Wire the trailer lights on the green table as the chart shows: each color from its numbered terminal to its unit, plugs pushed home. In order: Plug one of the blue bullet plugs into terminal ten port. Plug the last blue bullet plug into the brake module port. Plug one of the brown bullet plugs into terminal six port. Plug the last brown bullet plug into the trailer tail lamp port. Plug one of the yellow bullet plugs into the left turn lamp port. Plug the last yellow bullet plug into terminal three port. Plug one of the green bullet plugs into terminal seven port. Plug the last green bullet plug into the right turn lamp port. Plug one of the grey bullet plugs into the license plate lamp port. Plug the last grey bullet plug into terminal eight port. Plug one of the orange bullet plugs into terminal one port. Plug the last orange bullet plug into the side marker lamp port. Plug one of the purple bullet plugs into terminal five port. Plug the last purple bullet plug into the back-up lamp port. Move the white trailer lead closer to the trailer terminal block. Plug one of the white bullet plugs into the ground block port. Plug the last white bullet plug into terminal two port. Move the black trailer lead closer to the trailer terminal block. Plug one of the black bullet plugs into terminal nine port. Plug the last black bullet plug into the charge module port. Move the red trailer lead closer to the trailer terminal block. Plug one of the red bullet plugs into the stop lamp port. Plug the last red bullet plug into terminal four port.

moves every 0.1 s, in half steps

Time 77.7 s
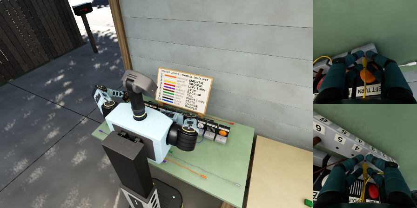C541 R481775490501595532400503493003t519490631i519510631m481511631r481489631e536700425 L420775550524595521440498580004t519510631i519490631m481489631r481511631e382674484

Rm500473485 L503506497m500528484
L501508496
L501510496r500473485
L501510496
Rr500529484 L500508497
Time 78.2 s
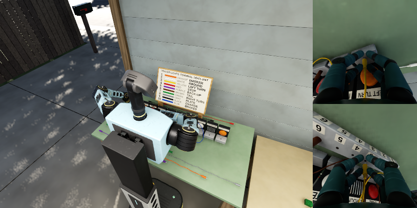C541 R481775490501595532400503493003t519490631i519510631m481511631r481489631e536700425 L420777550525595521440498580004t519510631i519490631m481489631r481511631e383675484

Rm500472484r500529483 L500506497m500529484
hold
Lm500529483
Lr500472484
Rr500530483
hold
Rr500530482 L500506497
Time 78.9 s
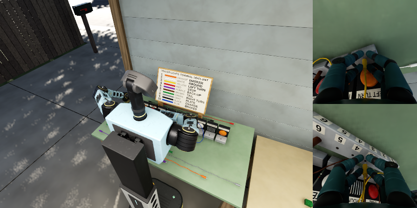C541 R481775490501595532400503493003t519490631i519510631m481511631r481489631e536700425 L420777550525594521440498580004t519510631i519490631m481489631r481511631e383675484

Rm500471483 L500508497m500530483
L501512496r500471484
L501512496
Rr500531482 L500514497r500471483
L500514497
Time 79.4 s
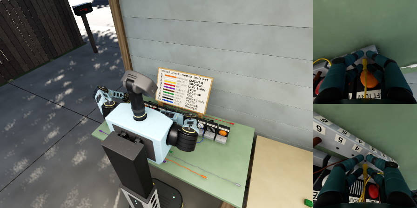C541 R481775490501595532400503493003t519490631i519510631m481511631r481489631e536700425 L420778550525594522440497580004t519510631i519490631m481489631r481511631e383676484

Rm500470483r500531481 L500514497m500530482
L500514497r500470483
hold
Rm500470482 Lm500531482
hold
Rm500469482r500532481
